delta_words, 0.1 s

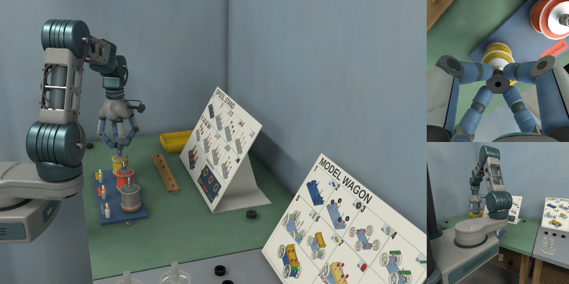R -316 611 1449, 0 100 0, -93 0 -37, 27, tips 0 -22 156, 23 0 157, 0 23 157, -23 0 157. Base. Camera 1544, 0 39 92, 100 0 0

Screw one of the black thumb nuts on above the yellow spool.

R right 0 cw 2 close 15t500510496i483500491m500482491r518500491
